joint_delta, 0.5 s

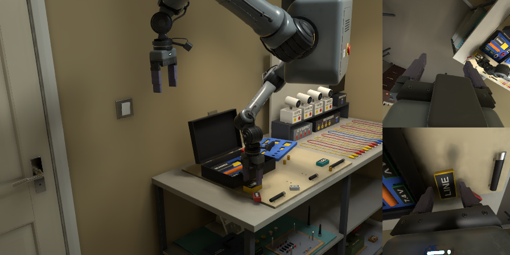R joints 42 27 -98 94 -58 -43 78, 266 -100 58, 0 0 -100, -93 37 0, 62. L joints -38 136 45 113 -72 30 149, 448 291 545, 0 0 -100, 0 -100 0, 94. Torso joints 749. Base. Camera -228 1445 803, 43 -85 -29, -90 -44 -4

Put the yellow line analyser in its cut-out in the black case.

R488489489459544508460500 B500500500
